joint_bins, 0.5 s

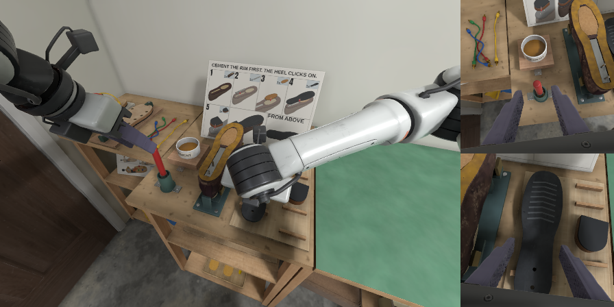R joints 98 23 -105 123 -116 94 126, 436 -113 876, 48 -22 -85, -42 -91 0, 76. L joints 84 51 -60 121 -102 92 42, 485 166 1020, 46 -20 -87, -41 -91 -1, 48. Torso joints 309. Base. Head -6 43. Camera 152 -8 1284, 73 -7 -68, -10 -100 0

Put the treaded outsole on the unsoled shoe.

123 127 124 127 121 126 131 151 128 128 128 128 128 128 128 96 128 128 128 128 128 128
